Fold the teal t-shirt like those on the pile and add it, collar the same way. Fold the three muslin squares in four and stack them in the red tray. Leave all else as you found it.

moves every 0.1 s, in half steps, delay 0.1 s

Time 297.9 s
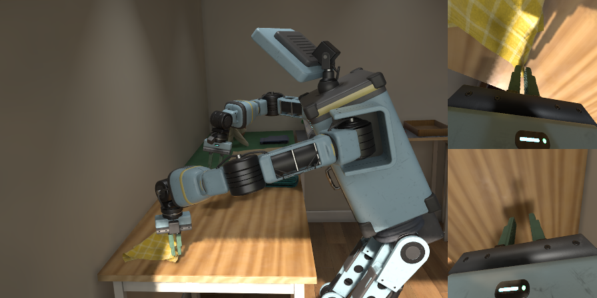C513 R483624683481598496403482514028e551562736 L452655570501600500599499517009e508580521

L502482501
L502492501
L500498500
hold
hold
L502486505500498500500
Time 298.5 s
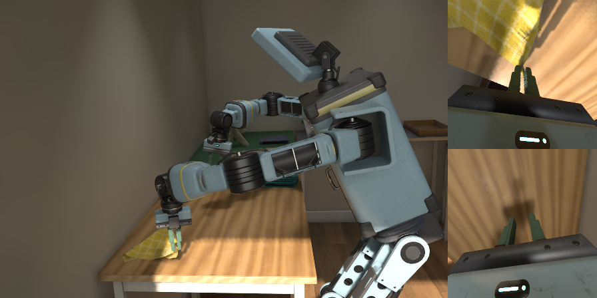C513 R483624683481598496403482514028e551562736 L452653570501600500599499517009e508579521

L506470510
L511452514500496500500
L513442519500494500500e498466495
L514438522500494500500e496462498
L514438522500494500500e499466497
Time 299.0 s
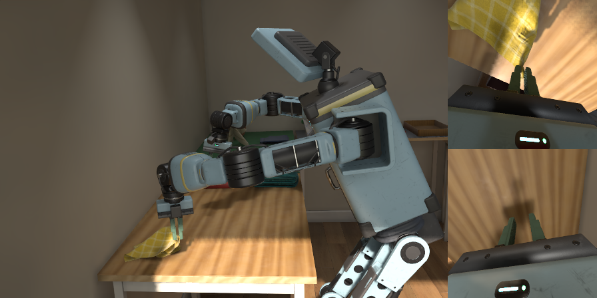C513 R483624683481598496403482514028e551563736 L455642574501600500598499521009e508572519

L514438522501494498500e497470501
L513438524501492498500
L516442527500484500500
L516440527499474502500
L516442527501470503500
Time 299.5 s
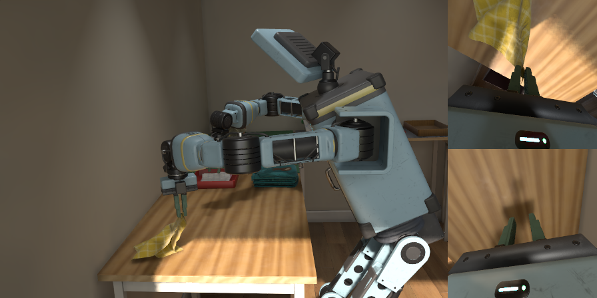C513 R483624683481598496403482514028e551563736 L459625580500600500595500532009e507564520

L515442529502468501500
L516442532500468500500e499466515
L516440532499468502500e498464519
L518442531501468503500e499466515
L518446531502468501500
